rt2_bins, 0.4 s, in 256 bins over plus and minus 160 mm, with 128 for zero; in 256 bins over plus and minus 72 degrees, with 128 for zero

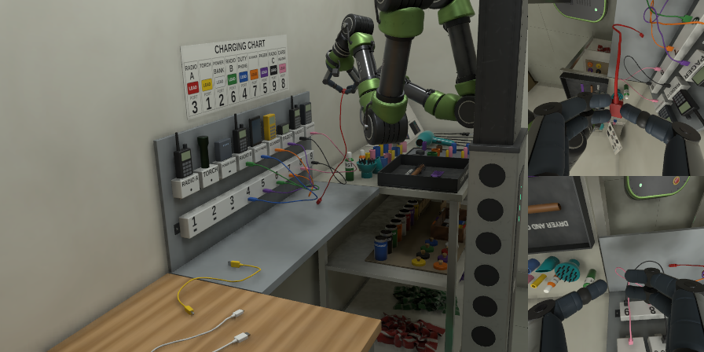R 338 -359 219, 23 0 -97, 1 100 0, 21, tips 0 -19 130, 12 19 130, -12 18 130. L 376 -144 406, 3 -40 -92, 100 7 0, 10, tips 0 14 129, 12 -14 130, -12 -13 131. Base. Camera -281 1555 646, 48 -83 -27, -87 -49 -6

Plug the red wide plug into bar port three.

0 128 128 128 128 128 128 212 128 128 128 128 128 128 128 128 128 129 129 130 127 128 128 255 128 128 128 128 128 128 128 128 128 128 128 128
